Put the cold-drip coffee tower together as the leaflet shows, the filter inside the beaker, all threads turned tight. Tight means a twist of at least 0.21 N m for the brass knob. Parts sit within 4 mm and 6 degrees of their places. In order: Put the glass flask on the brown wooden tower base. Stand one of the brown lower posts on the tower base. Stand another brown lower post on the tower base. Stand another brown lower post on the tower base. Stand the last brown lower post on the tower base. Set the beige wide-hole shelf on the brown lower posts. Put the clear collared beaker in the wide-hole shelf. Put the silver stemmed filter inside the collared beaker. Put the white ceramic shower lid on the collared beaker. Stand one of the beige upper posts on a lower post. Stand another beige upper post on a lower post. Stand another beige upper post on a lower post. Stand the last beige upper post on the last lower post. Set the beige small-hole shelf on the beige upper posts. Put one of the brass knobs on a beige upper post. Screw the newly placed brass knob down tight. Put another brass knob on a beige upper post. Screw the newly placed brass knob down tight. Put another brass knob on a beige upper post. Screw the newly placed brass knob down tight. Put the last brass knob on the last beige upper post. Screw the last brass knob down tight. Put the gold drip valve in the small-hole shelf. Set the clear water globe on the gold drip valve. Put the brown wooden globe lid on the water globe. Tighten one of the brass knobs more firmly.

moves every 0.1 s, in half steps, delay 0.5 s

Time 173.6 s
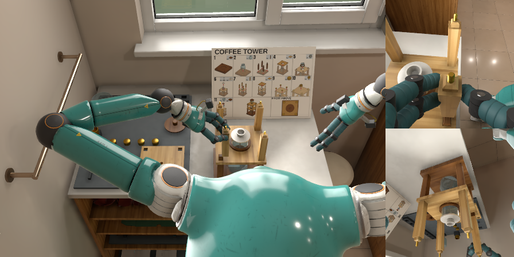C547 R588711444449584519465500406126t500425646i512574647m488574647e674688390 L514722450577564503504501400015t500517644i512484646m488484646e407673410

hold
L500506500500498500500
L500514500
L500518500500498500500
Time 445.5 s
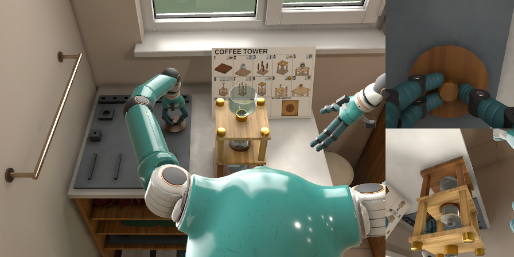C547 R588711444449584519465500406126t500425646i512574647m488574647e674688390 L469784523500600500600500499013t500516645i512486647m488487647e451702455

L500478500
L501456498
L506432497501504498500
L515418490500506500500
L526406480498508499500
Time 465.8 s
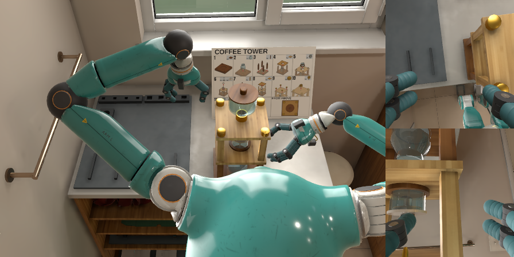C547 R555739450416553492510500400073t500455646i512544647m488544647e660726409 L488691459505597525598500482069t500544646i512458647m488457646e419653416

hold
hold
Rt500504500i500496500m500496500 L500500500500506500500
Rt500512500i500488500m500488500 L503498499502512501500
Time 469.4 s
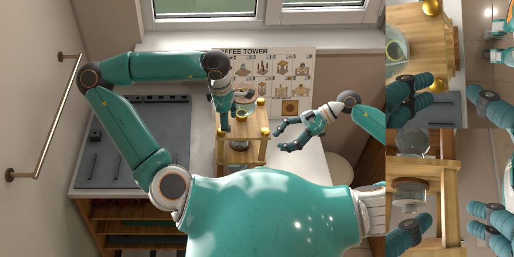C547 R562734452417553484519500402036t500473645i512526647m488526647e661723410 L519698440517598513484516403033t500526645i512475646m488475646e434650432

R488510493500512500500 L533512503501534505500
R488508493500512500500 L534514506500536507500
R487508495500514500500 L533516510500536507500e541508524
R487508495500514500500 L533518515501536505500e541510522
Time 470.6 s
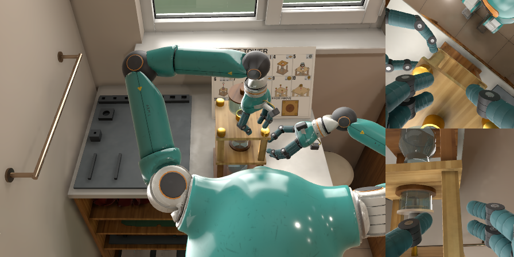C547 R555739449416554504495499400036t500473645i512526647m488526647e663723405 L540707443509600503416509447034t500526645i512475646m488475646e459655448

R488506500 L510516511500524504500
R497502501 L508514507501524503500
L504512505501520503500
L505510503501516503500
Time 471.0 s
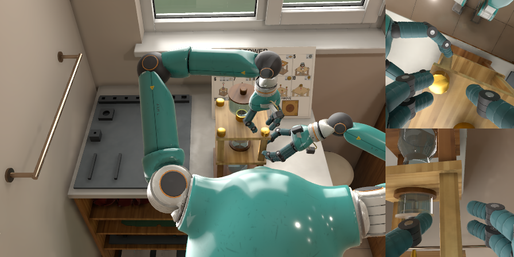C547 R552741449416553507491500400036t500473645i512526647m488526647e663725405 L545712447504600501405504470034t500526645i512475646m488475646e468659452

L503506502499510502500
hold
L500500500500500500500
hold
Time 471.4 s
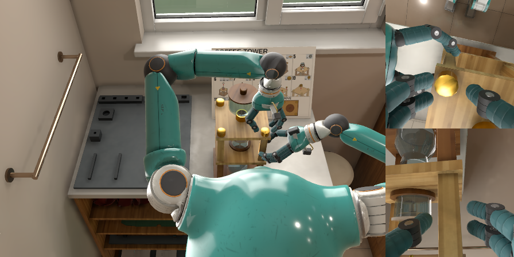C547 R550742449416553507491500400036t500473645i512526647m488526647e661726406 L547715449501600500401501488034t500526645i512475646m488475646e472663454

Rt500504500i500496500m500496500 Lt500497500i500503500m500503500
R498500499t500507499i500494499m500495499 L499506497t500494499i500505499m500504499
R499500497t500503500i500497500m500497500 L498510496t500498500i500503500m500502500
Rt500504500i500495500m500496500 L499508497t500496500i500504500m500504500
Rt500504500i500496500m500496500 Lt500497501i500504501m500503501
Rt500504500i500495500m500496500 Lm500504501
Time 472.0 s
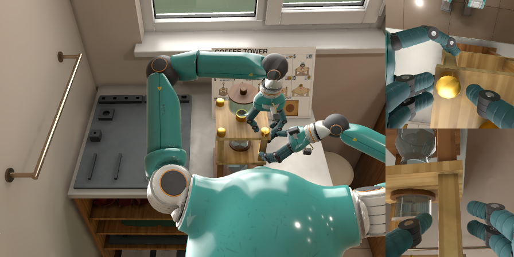C547 R550742449416553507491500400036t500473645i512526647m488526647e661726406 L547716450500600500400500494034t500526645i512475646m488475646e473664455

Rt500499500i500495500m500496500 Lt500496500i500505500m500504500
Ri500495500m500496500 Lt500498499i500502499m500501499
Ri500499500m500496500 Lt500486495i500511496m500510496
Ri500501500m500496500 Lt500475488i500520491m500519492
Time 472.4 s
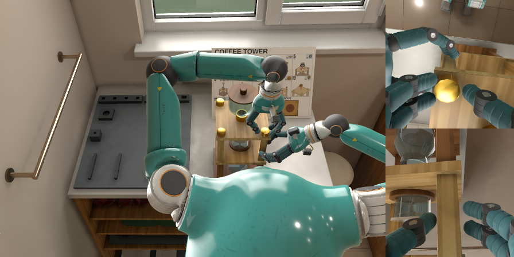C547 R550742448416553507491500400027t500478645i512521647m488522646e661726406 L547718449500600500400500493026t500522645i512479646m488478646e473665455

Rm500496500 Lt500468482i500526488m500525489
Rt500507498i500493498m500495498 Lm500525489
Rt500520492i500483494m500486494 Lt500470483m500525489
Rt500530485i500475489m500478489
Rt500530484i500475488m500476488 L500498500500498500500
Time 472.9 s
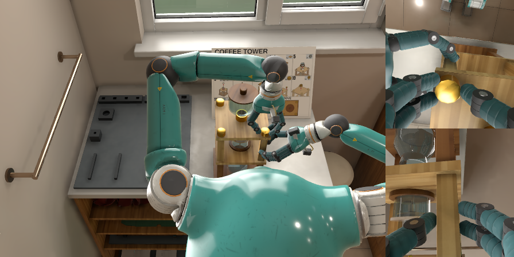C547 R550742448416553507491500400021t500478645i512516647m488516646e661726406 L547718449500600500400500493019t500518645i512482647m488481646e473665455

Rt500530484i500475488m500476488 L500498500500490500500e499490495
L500500500500480500500
L500500500500472500500
L500500500499462502500
L500498500499438502500
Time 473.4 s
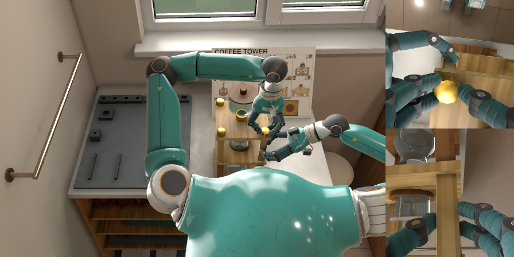C547 R550742448416553507491500400016t500481644i512514646m488514646e661726406 L547718449500600500400500494017t500517644i512483646m488482646e473665455

L500500500502420501500
L499500502502444501500i500521490m500527488e498480492
L495500504500478500500i500517492m500530487
Li500509497m500532486
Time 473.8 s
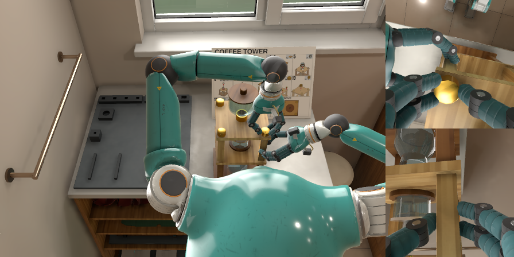C547 R550742448416553507491500400016t500481644i512514646m488514646e661726406 L547718449501600500402501481017t500517644i512483646m488482646e473663454

Li500498503m500535484
Lt500479489i500495503m500528489
L496502507501498503500t500493497i500498501m500510497
Lt500501500i500498499m500499500
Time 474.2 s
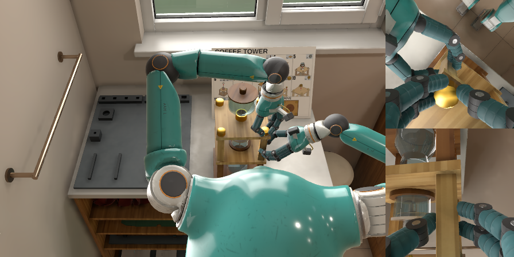C547 R550742449416553508491500400016t500481644i512514646m488513646e661726406 L548718448500600500419500441012t500515644i512493643m488479646e473660453

Lt500503500i500497500m500499500
L498502508t500503500i500495500m500498500
Lt500504500i500494501m500497499
Lt500508501i500479506m500496499
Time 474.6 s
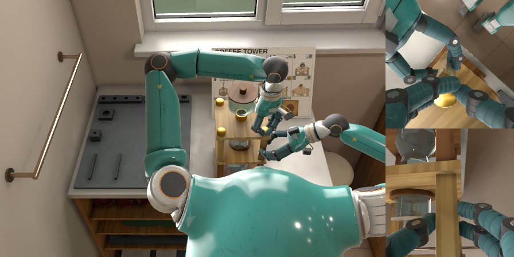C547 R550742449416553508491500400016t500481644i512514646m488513646e661726406 L548717448501600500420500439007t500513643i512502639m488477647e473660453

Li500471509
Lt500505502i500465510m500501500
Lt500503501i500465509m500504500
Li500473505
Li500500501
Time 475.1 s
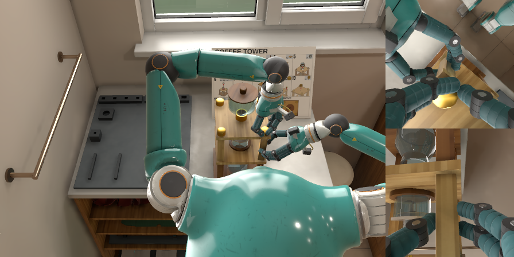C547 R550742449416553508491500400016t500481644i512514646m488513646e661726406 L548718448500600499421500439013t500517643i512501637m488474647e473660453

Li500511499
Li500514498
L500500500500506500500
L500500500500530500500
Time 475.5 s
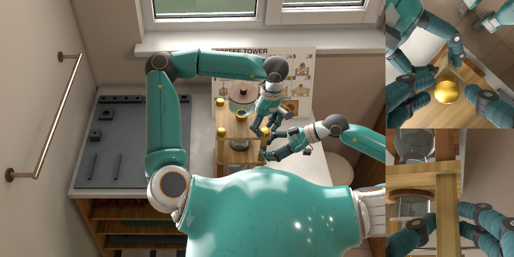C547 R550742448416553507491500400015t500481644i512514646m488513646e661726406 L547718449500600500421500439036t500525645i512471647m488473647e473660453

L500500500500556500500
L500500500500568500500
L499500502500568500500
L499500502500542500500e499506502
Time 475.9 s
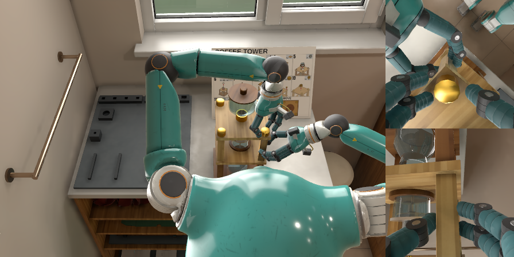C547 R550742448416553507491500400015t500481644i512514646m488513646e661726406 L547718449500600500421500439035t500525645i512472647m488475647e473660453

L500500500500514500500
hold
hold
L501502503t500498500i500503500m500503500
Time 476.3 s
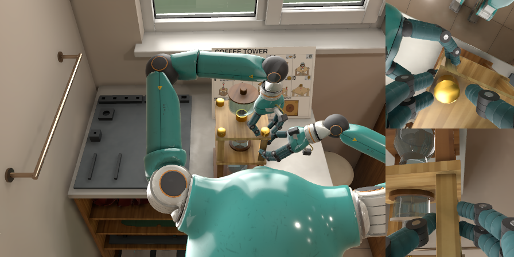C547 R550742448416553507491500400015t500481644i512514646m488513646e661726406 L547717449500600500405500470033t500525645i512475646m488475647e473663454

L500502504t500495499i500504499m500504499
L500502504t500498500i500502500m500503500
Lt500496500i500504500m500504500
Lt500497501i500503501m500504501
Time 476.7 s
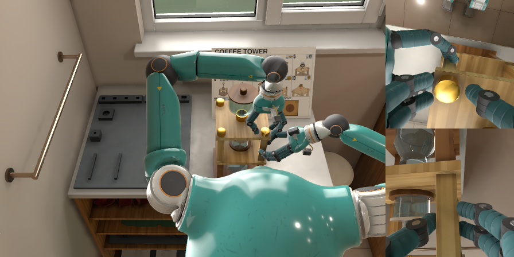C547 R550742448416553507491500400015t500481644i512514646m488513646e661726406 L547717449500600500401500488033t500525645i512475646m488475647e473664454

Lt500496500i500504500m500504500
Lt500496500i500499500m500505500
Lt500500501m500505500
Lt500493498i500506498m500506498
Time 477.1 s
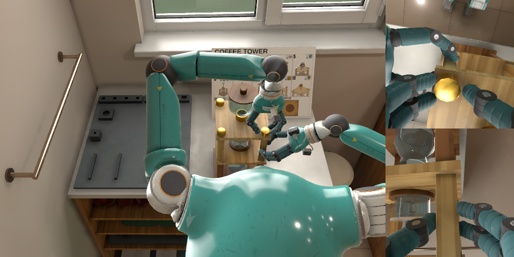C547 R550742448416553507491500400015t500481644i512514646m488513646e661726406 L547718450500600500401500488027t500522645i512478646m488479646e473664455

Lt500481492i500516495m500514494
Lt500479490i500517494m500516493
Lt500479490i500516494
Ri500475487m500477489 L501498498500490500500t500478489i500517494m500516493
L501498498500480500500
L501498498500466500500
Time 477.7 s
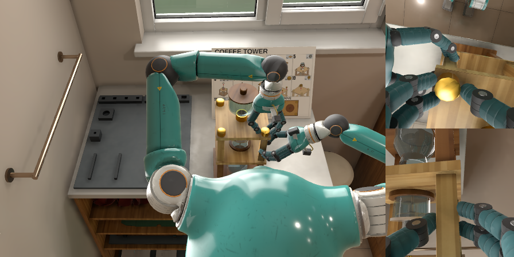C547 R550742448416553507491500400015t500481644i512514646m488513646e661726406 L547718450500600500401500488021t500519646i512479646m488483647e473664455

L499498497500458500500t500476488i500520493m500519492
L499500497500470500500t500473485i500523491m500520491
L500500500t500471483i500525489m500523489
Lt500471483i500526488m500520490
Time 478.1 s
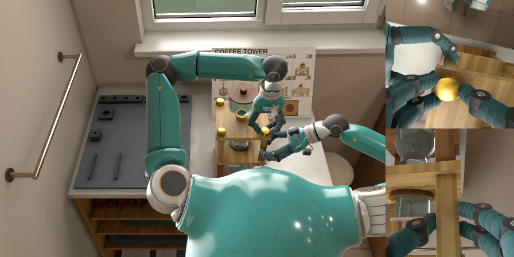C547 R550742448416553507491500400015t500481644i512514646m488513646e661726406 L547718450500600500401500483017t500517645i512481646m488484646e473664455

Lm500519491
Li500527488
L502498497500490500500t500472484i500528488m500515493
L503498495500466500500
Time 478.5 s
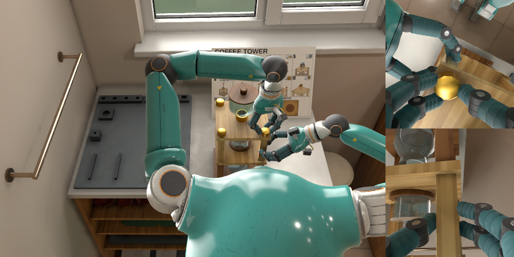C547 R550742448416553507491500400015t500481644i512514646m488514646e661726406 L547718450500600500408500462016t500516644i512480646m488486645e473662454

L501498494498454499500e500482493
L503496495498470499500
Li500531485m500507497
L505496496
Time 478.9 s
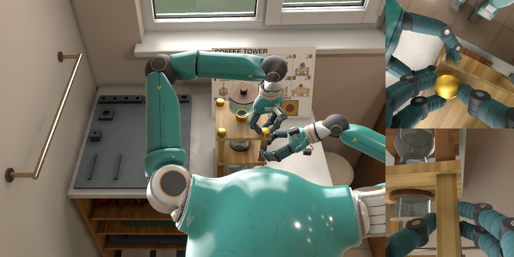C547 R550742448416553507491500400015t500481644i512514646m488514646e661726406 L547718450500600500408500460014t500515644i512479646m488489644e473663454

hold
Li500532484m500506498
R497500501500502500500 Lt500486494i500517494m500503499
Lt500501500i500501500m500501500
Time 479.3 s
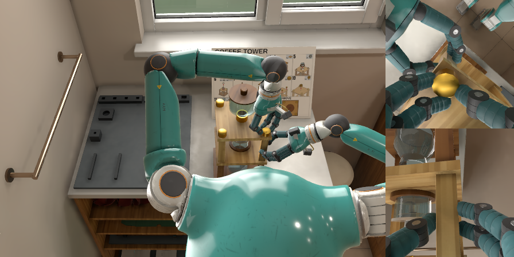C547 R550742448416553507492500400015t500481644i512514646m488514646e662726406 L547718450500600500420500440010t500514643i512478647m488494642e472660453

Lt500501500i500499500m500499500
Lt500502500i500498500m500497500
Lt500502500i500497500m500496500
Lt500506500i500495499m500488501
Lt500508501i500497499m500484503
Li500500499m500481503
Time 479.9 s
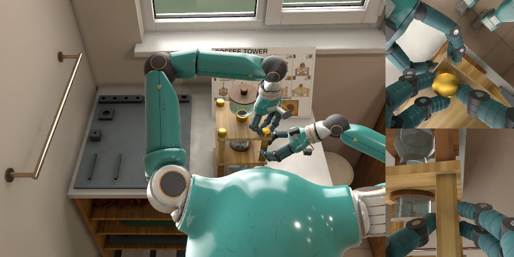C547 R550742448416554507491500400015t500481644i512514646m488514646e662726406 L547718450500600500420500440013t500516644i512477648m488493643e472660453

R499500502 Lt500504501i500503500m500484503
Lm500494502
Lm500501501
Lm500505500
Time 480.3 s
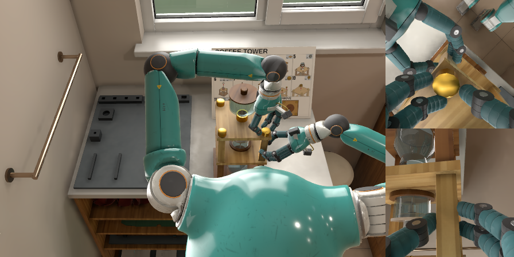C547 R550742448416554507491500400015t500481644i512514646m488514646e662726406 L547718450500600500420500440023t500520644i512473647m488487643e472660453

hold
hold
L500500500500516500500
L501500498500544500500
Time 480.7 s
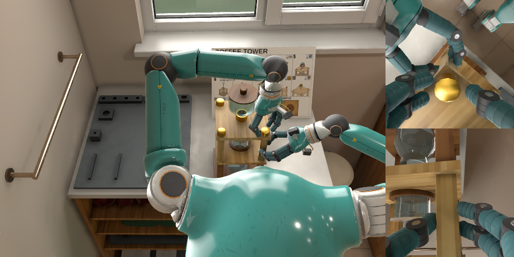C547 R550742448416553508491500400015t500481644i512514646m488513646e661726406 L547718450500600500420500440035t500525645i512475647m488471647e473660453

L501500498500564500500
L501498498500572500500
L501498498500556500500
L500500500500526500500
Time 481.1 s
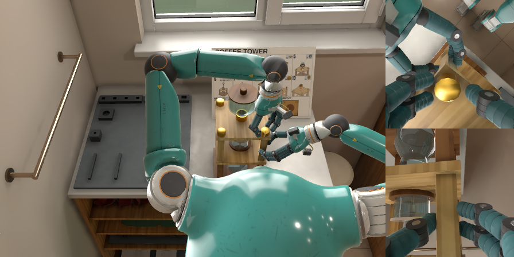C547 R550742448416553508491500400015t500481644i512514646m488513646e661726406 L547718450500600500419500441033t500525645i512476647m488475647e473660453

hold
hold
L502500501t500498501i500503500m500503500
L501500503t500496499i500505499m500504499
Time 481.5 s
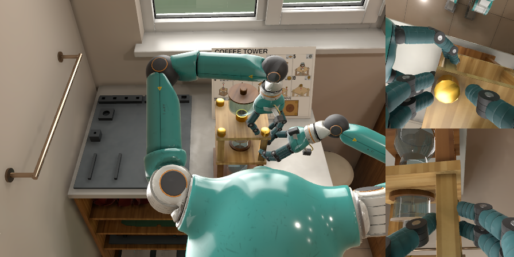C547 R550742448416553508491500400015t500481644i512514646m488513646e661726406 L547717449500600500401500484033t500525645i512476647m488475647e473664455

L501500503t500498500i500504500m500503500
Lt500495500i500505500m500505500
Lt500497501i500504500
Lt500496501i500505500m500505500
Lt500498500i500500499m500501500
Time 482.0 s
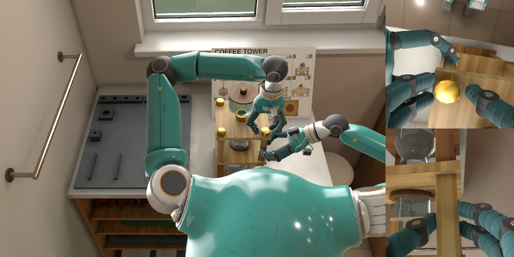C547 R550742448416553508491500400015t500481644i512514646m488513646e661726406 L547718449500600500401500490031t500524645i512477647m488477647e473665455

Lt500487495i500510497m500509497
Lt500476488i500520492m500519492
Lt500469482i500527488m500525488
L500500500500490500500m500524489e498490496
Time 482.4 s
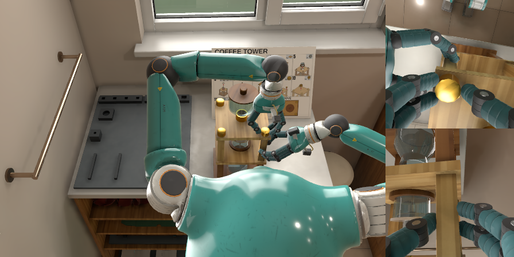C547 R550742448416553508491500400015t500481644i512514646m488513646e661726406 L547718450500600500401500490022t500520646i512481647m488481647e473665455

L500498500500478500500t500470483i500526488m500524489
L500498500500462500500
L501498498500452500500
L501498498502466501500
L500498500500486500500
L500500500500496500500
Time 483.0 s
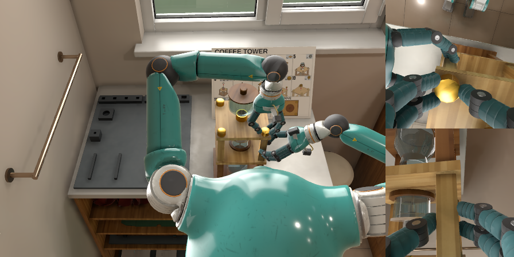C547 R550742448416553508491500400015t500481644i512514646m488513646e661726406 L547718450500600500401500485017t500517644i512482646m488483646e473664455

hold
hold
L501498498500472500500
L501498498500450500500
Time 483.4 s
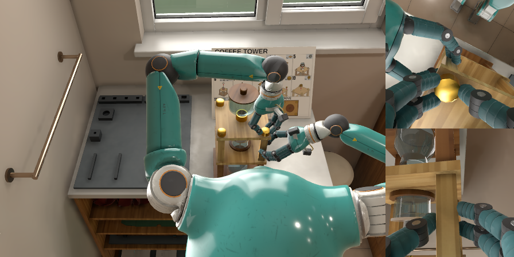C547 R550742448416553508491500400015t500481644i512514646m488513646e661726406 L547718450500600500408500461017t500517644i512482646m488483646e473662454

L501498498500462500500
hold
Ri500474487m500478490
hold
L500500500499494502500
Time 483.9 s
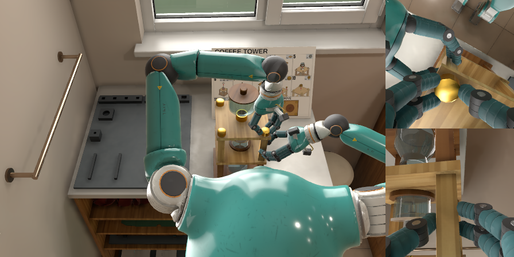C547 R550742448416553508491500400015t500481644i512514646m488513646e661726406 L547718450500600500412500453017t500517644i512482646m488484646e473662454

L500500500499468502500e501484494
L501498498500444500500
L501498498500458500500
hold
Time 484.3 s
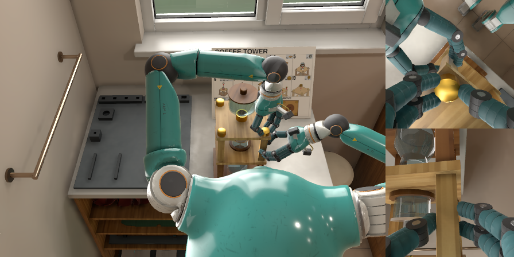C547 R550742448416553508491500400015t500481644i512514646m488514646e661726406 L547718450500600500421501439017t500517644i512482646m488484646e473661453

L500500500500498500500
hold
L500498500500492500500
L501500498499458502500
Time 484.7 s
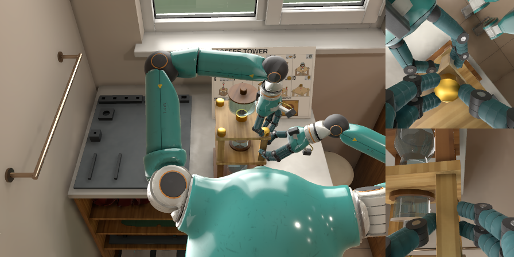C547 R550742448416553508491500400015t500481644i512514646m488514646e661726406 L547718449500600500436500423017t500517644i512482646m488484646e473658452

L503500499499426502500
L503500499500444500500
L500498500500478500500
hold
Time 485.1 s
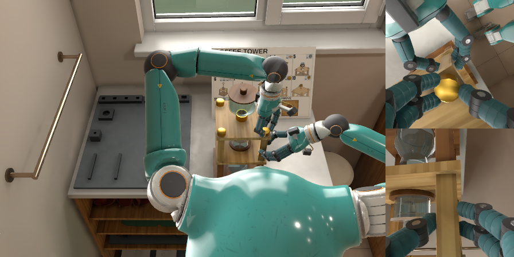C547 R550742448416553508491500400015t500481644i512514646m488514646e661726406 L547718449500600500441500419017t500517644i512482646m488484646e473658452

hold
R502500501500494500500
R502500501500488500500
R501500503500486500500 L500500500
